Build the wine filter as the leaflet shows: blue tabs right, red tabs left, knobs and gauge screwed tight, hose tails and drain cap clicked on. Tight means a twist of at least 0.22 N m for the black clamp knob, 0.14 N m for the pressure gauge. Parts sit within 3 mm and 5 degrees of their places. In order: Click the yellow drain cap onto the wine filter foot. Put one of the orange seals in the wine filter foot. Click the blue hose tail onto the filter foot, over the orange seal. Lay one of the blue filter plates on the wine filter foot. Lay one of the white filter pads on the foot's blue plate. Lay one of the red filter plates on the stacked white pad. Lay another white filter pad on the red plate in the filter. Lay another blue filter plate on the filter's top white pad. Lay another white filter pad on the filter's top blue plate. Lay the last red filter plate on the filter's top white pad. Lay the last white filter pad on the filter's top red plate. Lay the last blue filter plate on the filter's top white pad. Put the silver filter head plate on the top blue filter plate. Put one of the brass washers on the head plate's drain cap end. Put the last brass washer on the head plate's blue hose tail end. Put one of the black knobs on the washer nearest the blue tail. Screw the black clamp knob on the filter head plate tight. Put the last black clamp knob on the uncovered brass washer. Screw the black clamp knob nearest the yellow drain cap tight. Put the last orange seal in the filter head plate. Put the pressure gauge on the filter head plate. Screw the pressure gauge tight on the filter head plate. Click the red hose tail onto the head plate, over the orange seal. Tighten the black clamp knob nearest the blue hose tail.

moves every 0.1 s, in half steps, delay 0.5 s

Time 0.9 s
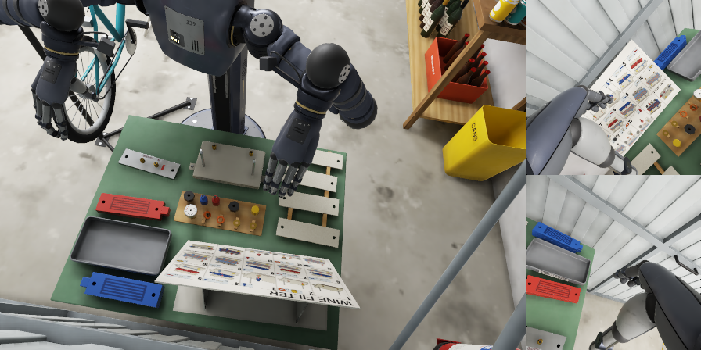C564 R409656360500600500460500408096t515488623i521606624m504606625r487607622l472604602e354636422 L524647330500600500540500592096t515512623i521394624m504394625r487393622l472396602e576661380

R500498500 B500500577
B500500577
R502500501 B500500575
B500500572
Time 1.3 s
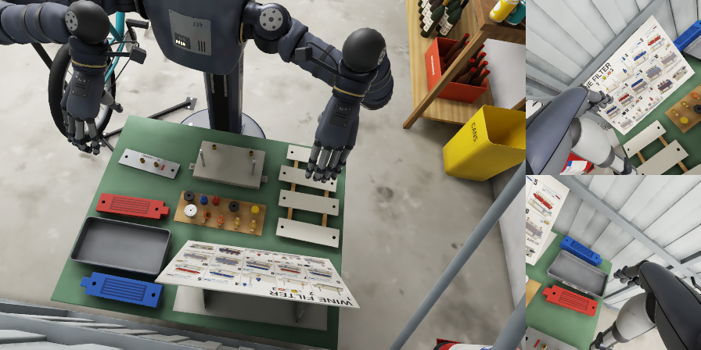C564 R427656352500600500474500404096t515488623i521606624m504606625r487607622l472604602e361636408 L545647340500600500526500596096t515512623i521394624m504394625r487393622l472396602e586661393

B500500567
B500500558
B500500548
B500500537
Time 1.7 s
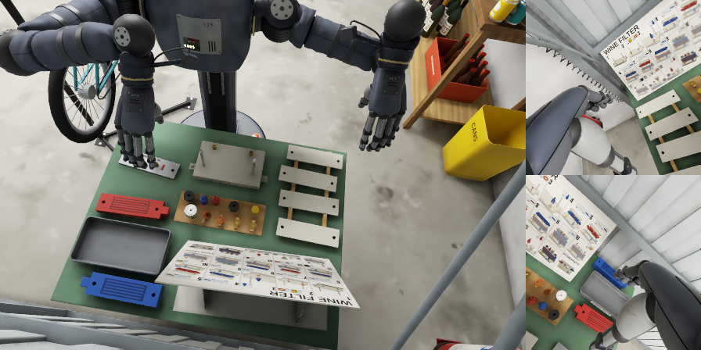C564 R459656345500600500499500400096t515488623i521606624m504606625r487607622l472604602e383636381 L576647363500600500501500600096t515512623i521394624m504394625r487393622l472396602e604661429

R496500499 L496498499 B500500524
B500500511
R496500499 L495500496
R496500499
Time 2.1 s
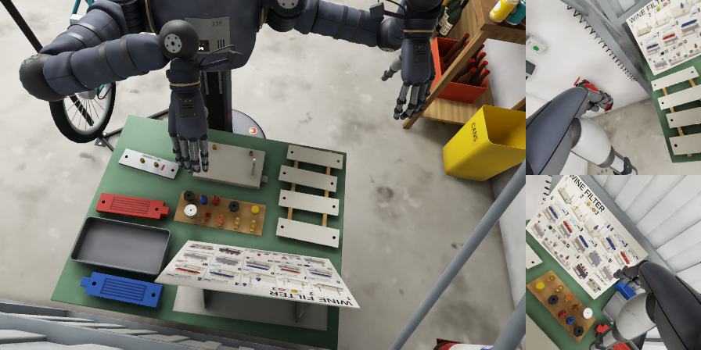C564 R479656345500600500515500401096t515488623i521606624m504606625r487607622l472604602e397636369 L592647382500600500485500599096t515512623i521394624m504394625r487393622l472396602e609661449

hold
hold
hold
hold
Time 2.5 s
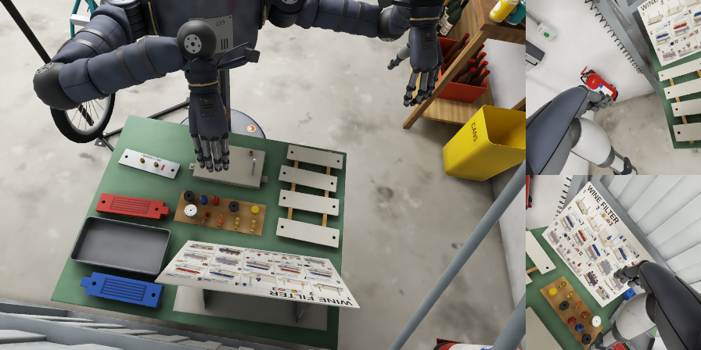C564 R487656346500600500521500402096t515488623i521606624m504606625r487607622l472604602e406636364 L597647390500600500479500598096t515512623i521394624m504394625r487393622l472396602e610661460

hold
hold
Re498498499 Le501494508
hold
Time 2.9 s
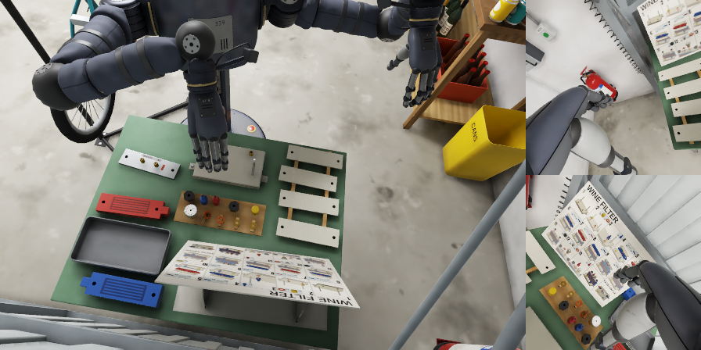C564 R487656346500600500521500402096t515488623i521606624m504606625r487607622l472604602e405636364 L597647389500600500479500598096t515512623i521394624m504394625r487393622l472396602e610661459

Re498494499 Le501492514
hold
Re497494500 Le501488517
R500502500e496494499 L500502500e502486520
Re497492497 Le500484521
Le500482521
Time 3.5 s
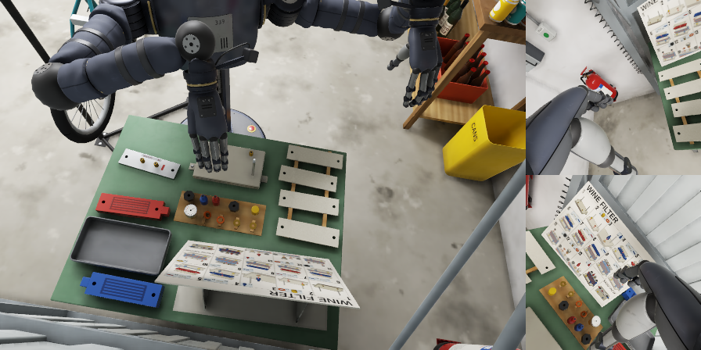C564 R486656346500600500521500402096t515488623i521606624m504606625r487607622l472604602e405635364 L597647389500600500479500598096t515512623i521394624m504394625r487393622l472396602e610660461

Re496492499 Le500480524
Re496490499 Le500478524
Re497490497 Le501472527
Le499470528
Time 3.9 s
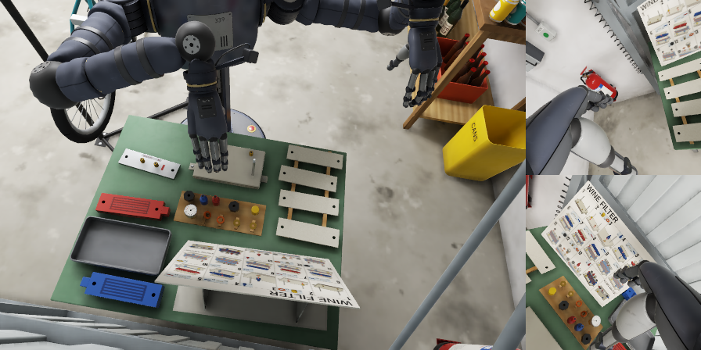C564 R486656346500600500521500402096t515488623i521606624m504606625r487607622l472604602e405634364 L597647389500600500479500598096t515512623i521394624m504394625r487393622l472396602e610657465

Re496492499 Le498464533
Re496490499 Le497456537
Re496488499 L498498499e498466527
Re496490499 Le498500499
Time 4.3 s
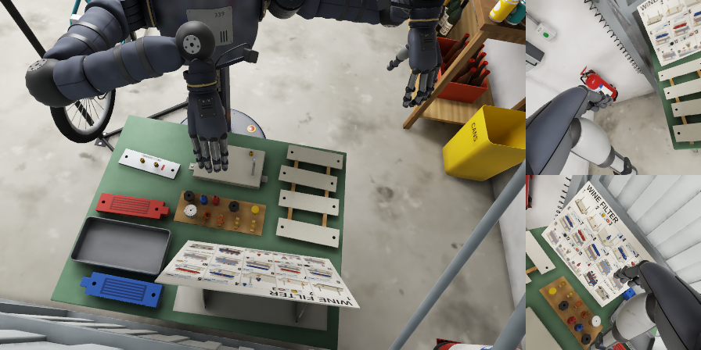C564 R487656346500600500521500402096t515488623i521606624m504606625r487607622l472604602e404632363 L597648389500600500479500598096t515512623i521394624m504394625r487393622l472396602e610652470

Re496490499 L500500500e499518486
Re496490499 Le496518489
Re496490499 Le497512492
Re496488499 Le495510493
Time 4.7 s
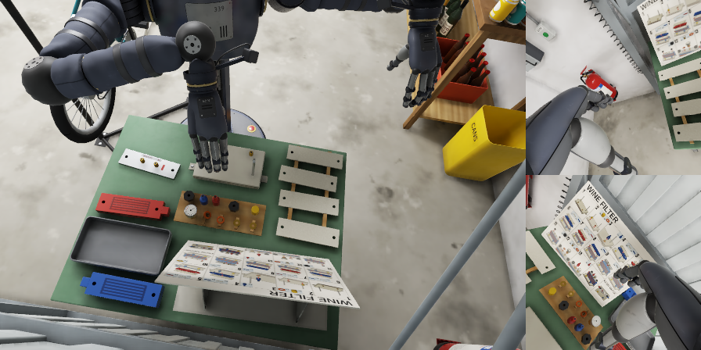C564 R487657346500600500521500402096t515488623i521606624m504606625r487607622l472604602e403630363 L597647389500600500479500598096t515512623i521394624m504394625r487393622l472396602e610644476

Re497490500 Le495508493
Re497488500 Le495504496
Re497490500 Le495504496
Re497490500 Le494502498
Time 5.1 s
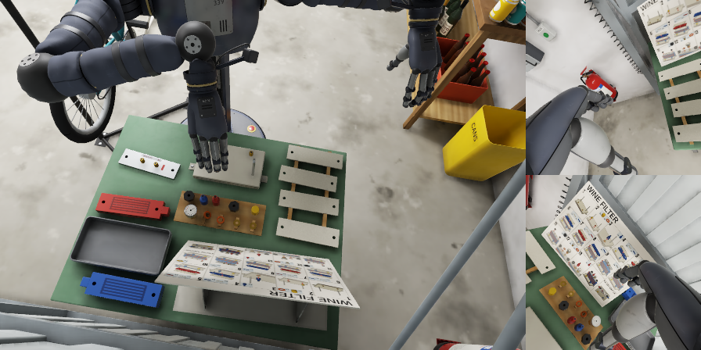C564 R487656346500600500521500402096t515488623i521606624m504606625r487607622l472604602e403628363 L597647389500600500479500598096t515512623i521394624m504394625r487393622l472396602e610648474

Re498492499 Le494502498
Re497490500 Le496502499
Re497490500 Le494500500
Re498492499 Le494500500
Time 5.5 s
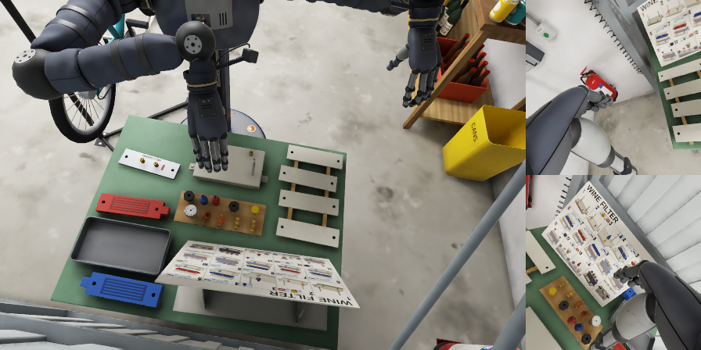C564 R487657346500600500521500402096t515488623i521606624m504606625r487607622l472604602e402625363 L597647389500600500479500598096t515512623i521394624m504394625r487393622l472396602e609649473

Re498492499 Le494500500
Re497494500 Le494500500
hold
Re500494500 Le497498500
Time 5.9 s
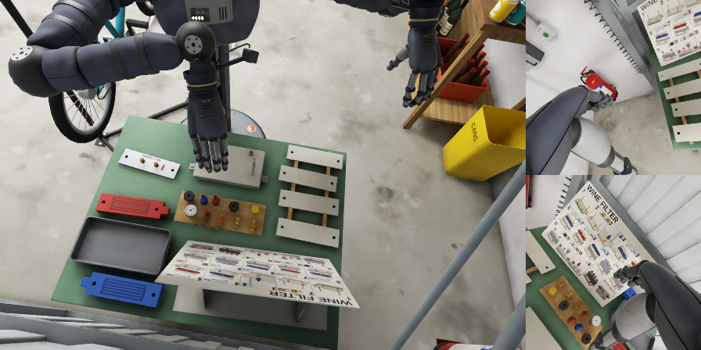C564 R486657346500600500521500402096t515488623i521606624m504606625r487607622l472604602e402623363 L597648389500600500479500598096t515512623i521394624m504394625r487393622l472396602e607650473

Re500494500 Le497498500
R500498500 L500498500
Re500496500 Le497498500
hold
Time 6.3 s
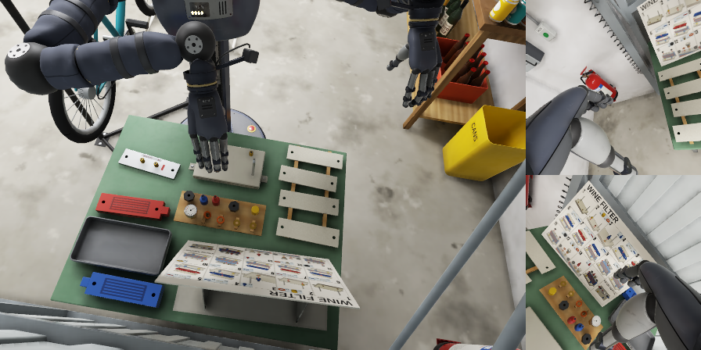C564 R487657346500600500521500402096t515488623i521606624m504606625r487607622l472604602e401622363 L597647389500600500479500598096t515512623i521394624m504394625r487393622l472396602e606650473

hold
hold
hold
hold
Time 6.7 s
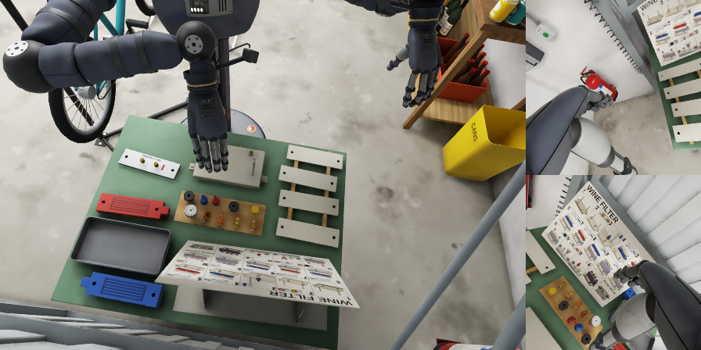C564 R487657346500600500521500402096t515488623i521606624m504606625r487607622l472604602e401621363 L597647389500600500479500598096t515512623i521394624m504394625r487393622l472396602e606650473

hold
R500500503501500498500
R502504507507500495500
R507508514512502492500e494502500
R512512520516504487500e492502501
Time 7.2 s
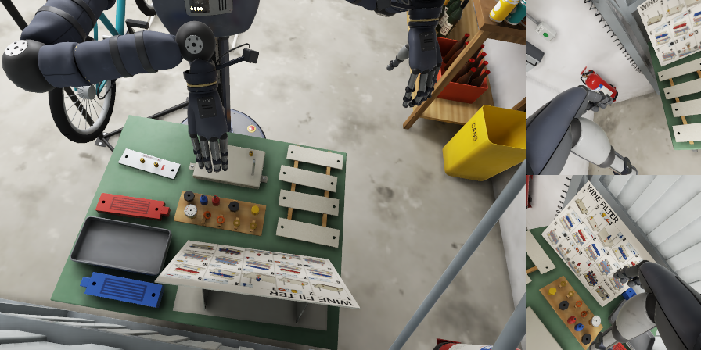C564 R487656346500600500521500402096t515488623i521606624m504606625r487607622l472604602e401621363 L597647389500600500479500598096t515512623i521394624m504394625r487393622l472396602e606649473

R516514527523504483500e493508502
R518516534531506479500e485516503
R522512542538508474500e489518504
R525508550543512471500e480520504
R527502555549514468500e479520506
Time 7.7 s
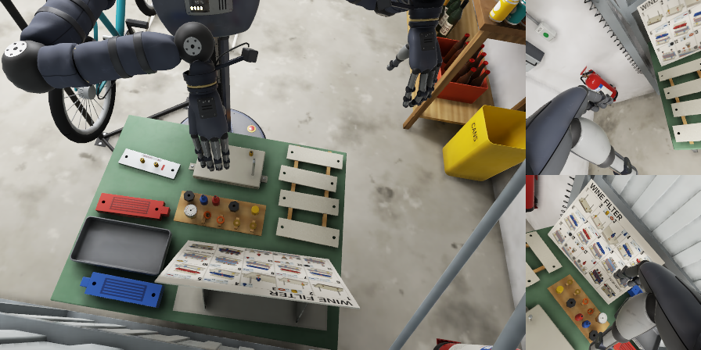C564 R488658349506600508520506402096t515488623i521606624m504606625r487607622l472604602e400621363 L597647389500600500479500598096t515512623i521394624m504394625r487393622l472396602e605649473

R530494557555518466500e478526507
R530482560564522462500e477526509
R532470558569526462500e475528510
R531456553576530463500e474534512
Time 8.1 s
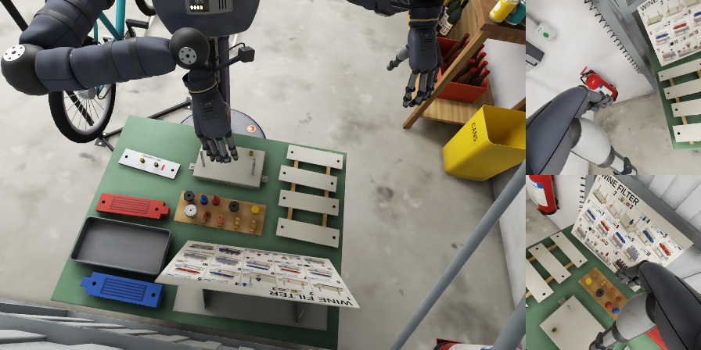C564 R494661359525591532517529406096t515488623i521606624m504606625r487607622l472604602e398625364 L597647389500600500479500598096t515512623i521394624m504394625r487393622l472396602e605649473

R529440543585534462500e473528514
R522428529592538463500e470530517
R517418511598540465500e469532518
R509412492604540468500e470532519
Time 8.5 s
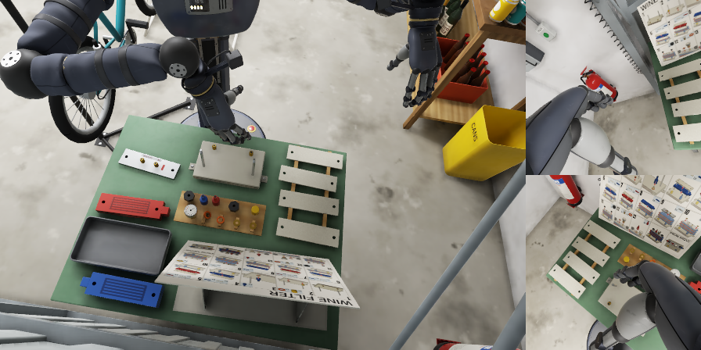C564 R501657371550565558516559421096t515488623i521606624m504606625r487607622l472604602e394629365 L597648389500600500479500598096t515512623i521394624m504394625r487393622l472396602e605649473

R500410469610540470500e469530521
R489412446616540472500e466532524
R477422422620540473500e467532527
R467440403623540473500e465530528
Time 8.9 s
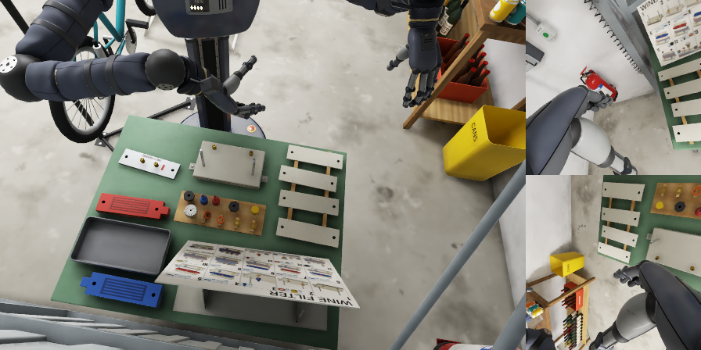C564 R508642379577506563521591465096t515488623i521606624m504606625r487607622l472604602e388635368 L597647389500600500479500598096t515512623i521394624m504394625r487393622l472396602e605649473

R457460390624538475500e468528528
R447482384626536476500e467528530
R438506381627534474500e467528532
R431530383626532473500e467524532
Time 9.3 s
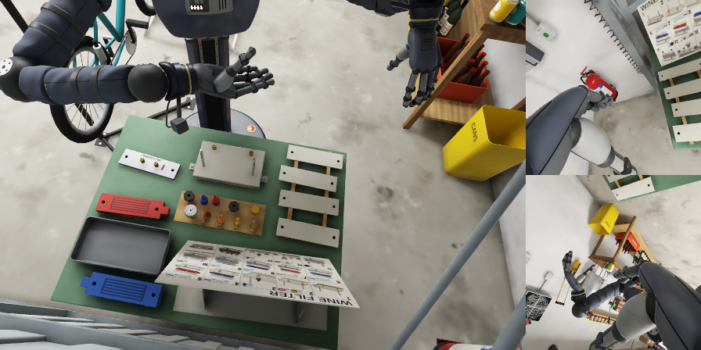C564 R507619367585448509544580540096t515488623i521606624m504606625r487607622l472604602e380643373 L597647389500600500479500598096t515512623i521394624m504394625r487393622l472396602e605649473

R426552392624532472500
R424572407621532472500
R421588423617532474500
R418600438612534477500e469512534
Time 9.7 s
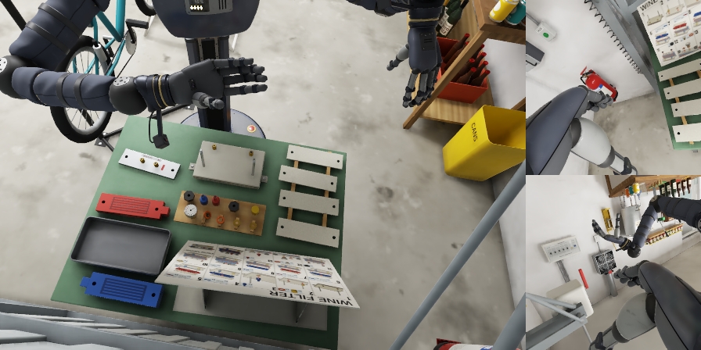C564 R495614340568459440570513571096t515488623i521606624m504606625r487607622l472604602e373647379 L597647389500600500479500598096t515512623i521394624m504394625r487393622l472396602e605649473

R414608456605538482500
R413614473596540490500
R413608491584540498500e473500529
R415598507570536504500e475500529
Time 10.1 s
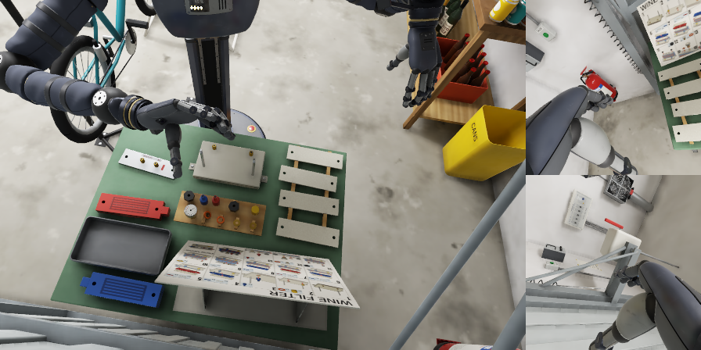C564 R478631318548518414578446532096t515488623i521606624m504606625r487607622l472604602e366650386 L597647389500600500479500598096t515512623i521394624m504394625r487393622l472396602e605649473

R421588519560530509500e476492525
R426578529555528513500e479490522
R433568535551524512500e482492518
R441556539545520512500e483492517
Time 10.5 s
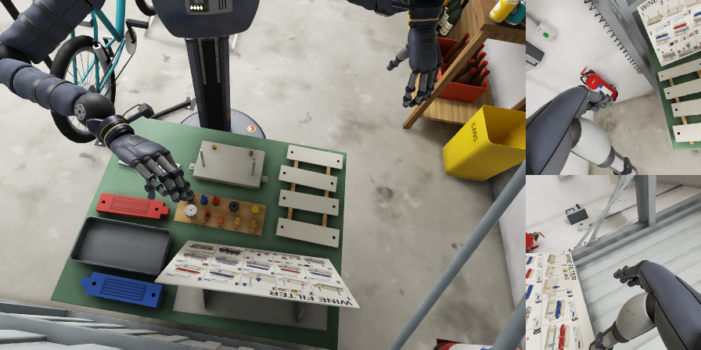C564 R459657312529570435571439466096t515488623i521606624m504606625r487607622l472604602e360651393 L597647389500600500479500598096t515512623i521394624m504394625r487393622l472396602e605649473

R448548540539518512500e486492514
R455538538535516511500e491494511
R462530536529512509500
R468522531523510507500
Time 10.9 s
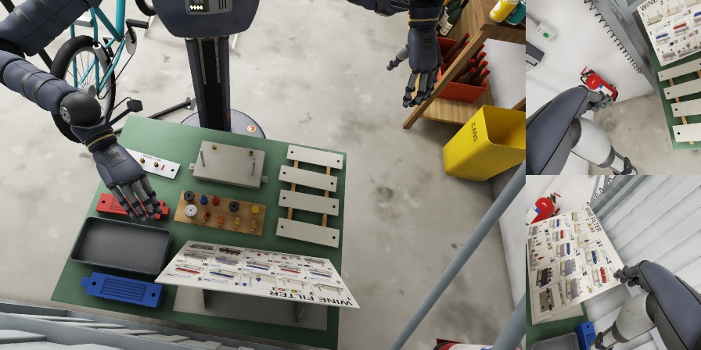C564 R442675319513593465564465431096t515488623i521606624m504606625r487607622l472604602e355649398 L597647389500600500479500598096t515512623i521394624m504394625r487393622l472396602e605649473

R476518525519506506500
R484512515512504505500
R491504508506502502500
R497500503
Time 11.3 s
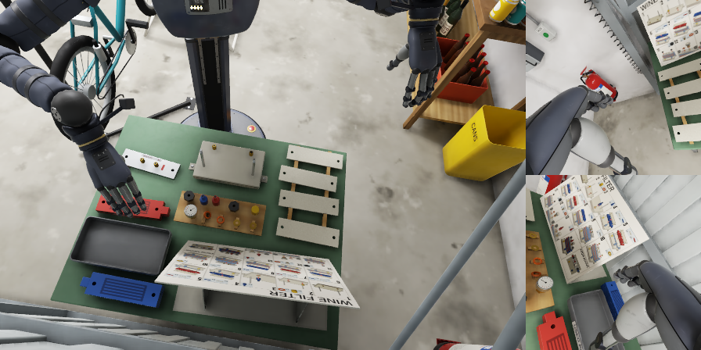C564 R432684329503599490556490418096t515488623i521606624m504606625r487607622l472604602e352648401 L597647389500600500479500598096t515512623i521394624m504394625r487393622l472396602e605649473

hold
hold
hold
Lm500502500
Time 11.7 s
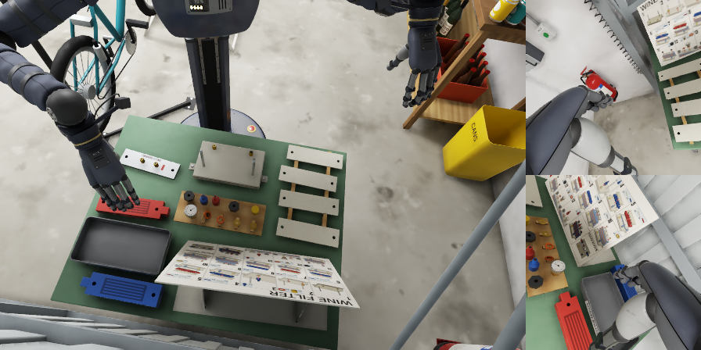C564 R428687333500600500553499415096t515488623i521606624m504606625r487607622l472604602e351646402 L597647389500600500479500598096t515512623i521394624m504394625r487393622l472396602e605649473

Li498500500m500519499r500511501l500502501
Li496500500m500544485r500542494l502524507
Li495500500m502554462r502563467l506554496
Lm502539457r503549448l507560468
Li498500500m502516470l505537455
Lr501503481l501510466
Lm500501494l500500486
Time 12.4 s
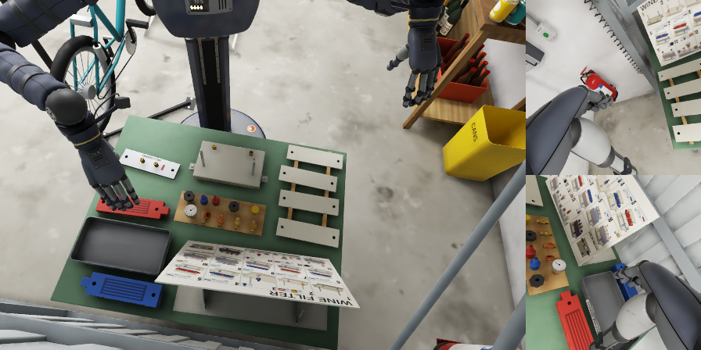C564 R428687333500600500553500415096t515488623i521606624m504606625r487607622l472604602e351646402 L597647389500600500479500598096t515512623i520394624m504407625r487401622l472398604e605649473

Lt500499500i500501500m500500496r500500495l500499494
R500508503 L493504496500502500500t500491501i500509501m500500497
R498518509 L482514490500506500500t500486501i500512501
R495536515502500501500 L466530479500512500500t500485501i500515501
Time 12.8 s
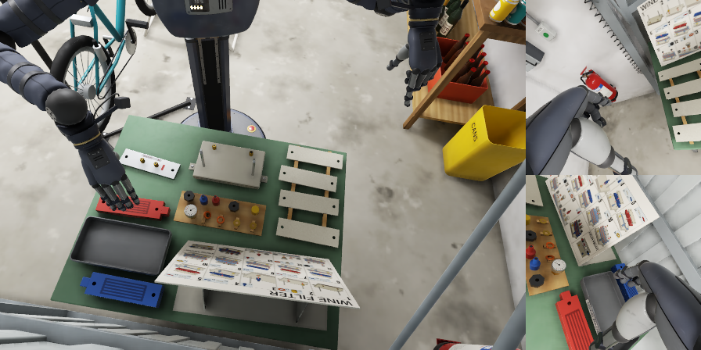C564 R428687333500600500553500415096t515488623i521606624m504606625r487607622l472604602e351646402 L597647389500600500479500598072t515512623i516395624m506456579r490460572l479463569e605649473

R496552520 L448544466500518500500t500487500i500514500
R496552520 L435554455500522500500t500487500i500513500
R495538515 L430560453500526500500t500487500i500512500
R498522509 L427562453499526502500t500488500i500511500
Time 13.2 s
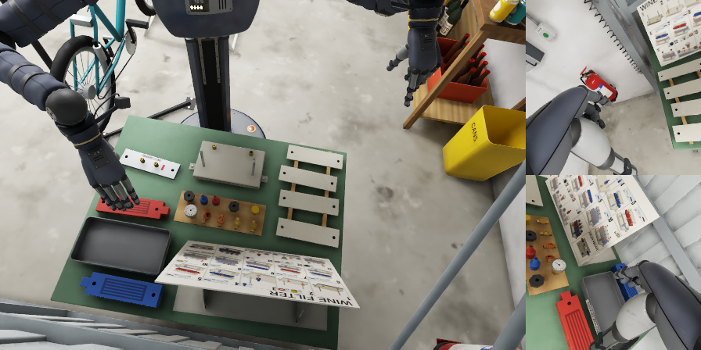C564 R428688333500600500553500416096t515488623i521606624m504606625r487607622l472604602e351646403 L596648388500600500480500598063t515506624i515401625m506456575r490460567l479461560e605650473

L428564452499526502500t500491500i500505500e478548455
L428564452499526502500t500498500i500504500
L428562452499526502500t500498500
L427562453498526499500t500497499i500506499m500500499l500500499
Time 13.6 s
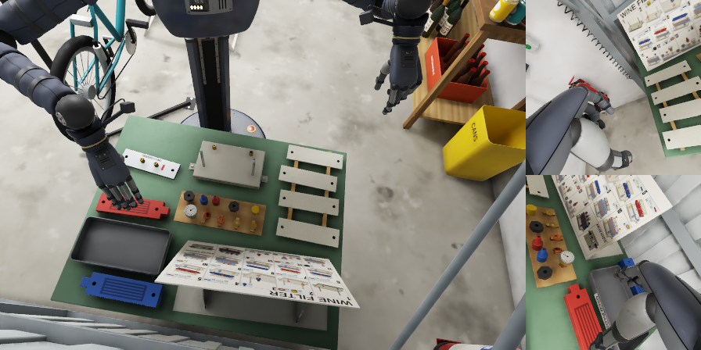C564 R427697337500600500554500416096t515488623i521606624m504606625r487607622l472604602e349648406 L585658381500600501494499600036t515489624i515419625m506456574r490460566l479461560e605652468

L427562453498526499500t501486497i501515497m500500497r500500498l501499498
L427562453499524502500t500496499i500504499m500501500r500499500l501500500
L428562452499524502500t499504501i499495501m500500501l500500501
L427562453500526500500t499507502m500500502r500500501
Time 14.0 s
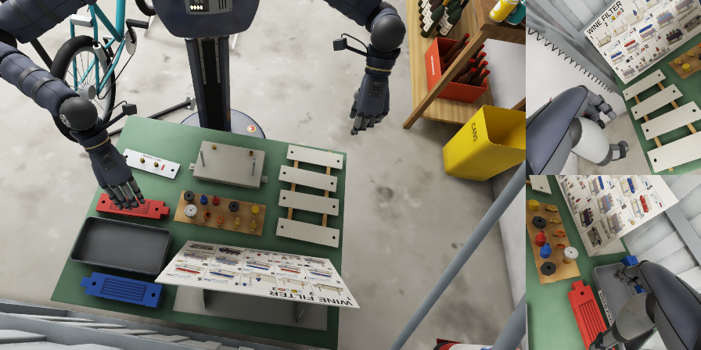C564 R427699338500600500553500415096t515488623i521606624m504606625r487607622l472604602e349648406 L569672371500600501514499599023t515480624i516427625m506456574r490460566l479461560e599662458

L428562455498526499500
L427562453497526500500
L430562453499524502500
L430562453499524502500
